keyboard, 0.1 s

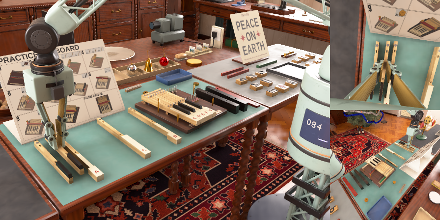R -324 577 893, 0 100 0, 75 0 66, 11. Base. Camera 624, 2 45 89, 100 -3 0

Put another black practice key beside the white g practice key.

> d12 r11 w12 x11
